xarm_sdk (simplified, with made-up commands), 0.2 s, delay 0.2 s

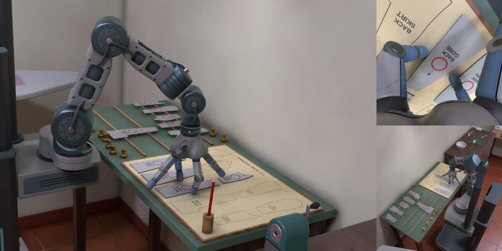R 338 -306 19, 0 0 -100, 6 100 0, 64, tips 0 -41 158, 121 0 141, 0 42 158, -120 0 142. Base. Camera -473 -1566 770, 50 79 -35, 86 -51 7
arm.set_servo_cartesian([338.1, -306.1, 19.2, -180.0, 0.2, 176.4])
arm.set_gripper_position(339)
arm.move_thumb(0.0, -41.2, 157.5)
arm.move_index(120.6, 0.0, 141.3)
arm.move_middle(0.0, 41.7, 157.5)
arm.move_ring(-119.8, 0.0, 141.9)
base.move(0.0, 0.0, 0.0)

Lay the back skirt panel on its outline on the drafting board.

arm.set_servo_cartesian([340.8, -276.1, 42.0, -180.0, 0.2, 176.4])
arm.set_gripper_position(354)
arm.move_thumb(0.0, -44.3, 157.5)
arm.move_index(123.7, 0.0, 139.0)
arm.move_middle(0.0, 43.7, 157.5)
arm.move_ring(-123.9, 0.0, 137.9)
